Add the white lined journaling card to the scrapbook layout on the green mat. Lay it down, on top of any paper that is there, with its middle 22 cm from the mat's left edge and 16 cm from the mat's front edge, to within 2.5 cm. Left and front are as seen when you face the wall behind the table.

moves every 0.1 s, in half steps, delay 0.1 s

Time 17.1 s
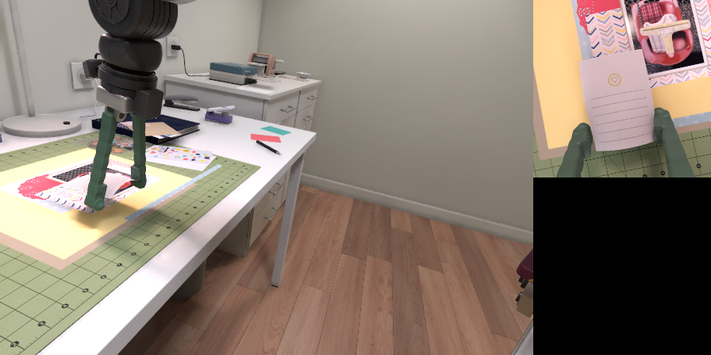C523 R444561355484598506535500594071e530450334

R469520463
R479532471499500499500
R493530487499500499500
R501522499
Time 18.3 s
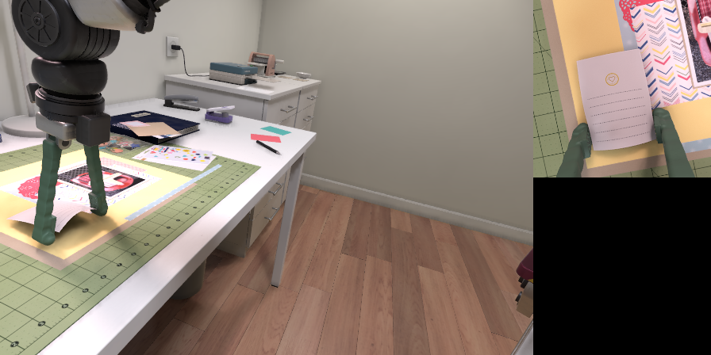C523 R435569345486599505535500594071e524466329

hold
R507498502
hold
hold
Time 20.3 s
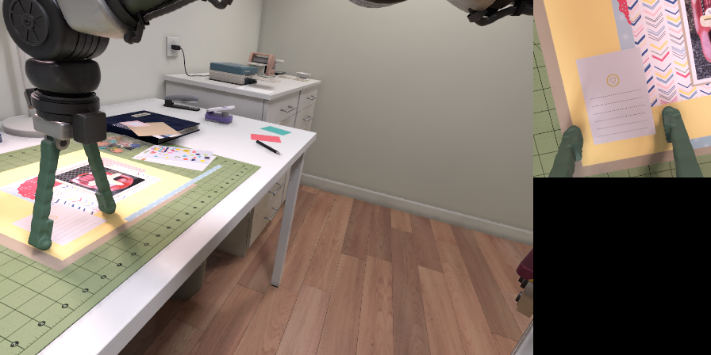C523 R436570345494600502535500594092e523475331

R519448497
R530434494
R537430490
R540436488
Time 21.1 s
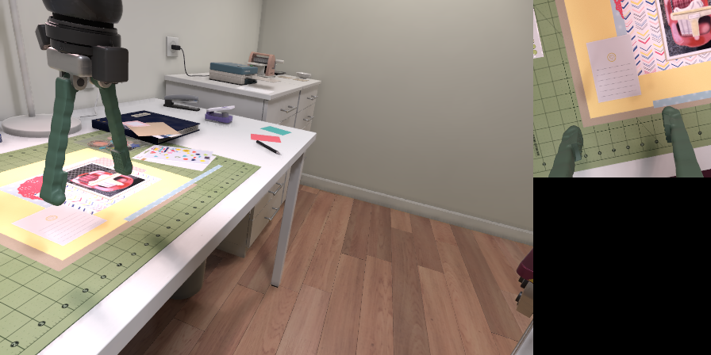C523 R445549342493600502535500594092e530446328

hold
hold
hold
hold
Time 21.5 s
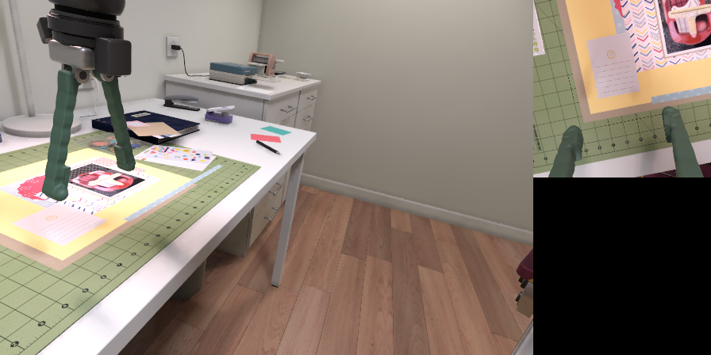C523 R446548341494600502534500594092e530445327

hold
hold
R501500501
hold
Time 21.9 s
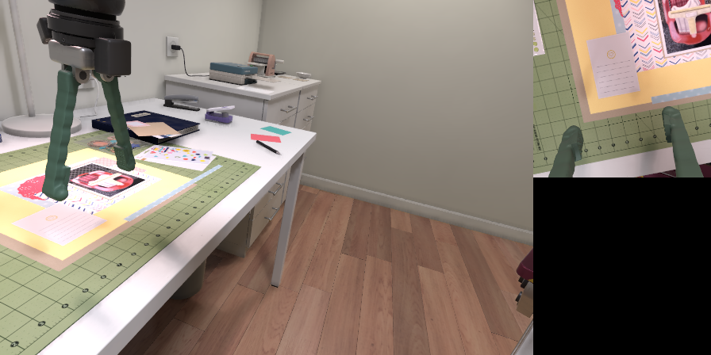C523 R446548341494600502534500594092e530445328

hold
hold
hold
R504498502
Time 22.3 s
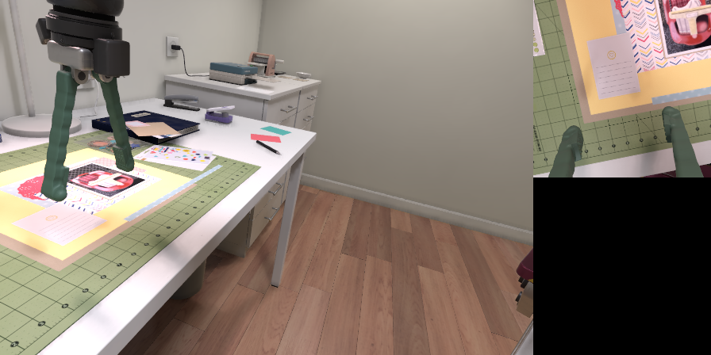C523 R446548341494600502534500594092e530446328

hold
hold
hold
hold
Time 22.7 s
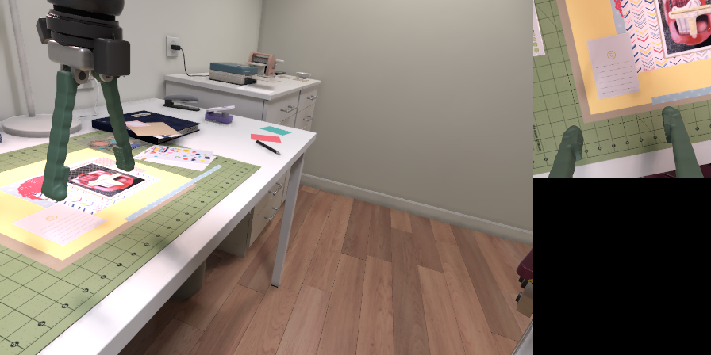C523 R446548342494600502534500594092e530445328

hold
hold
hold
hold
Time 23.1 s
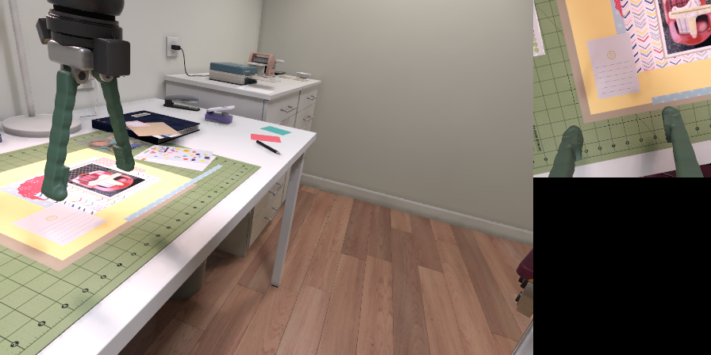C523 R446548342494600502534500594092e530445328

hold
hold
hold
hold
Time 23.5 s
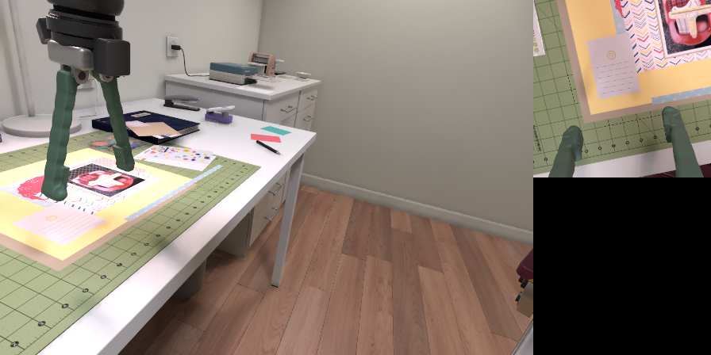C523 R446548342494600502534500594092e530445328

done
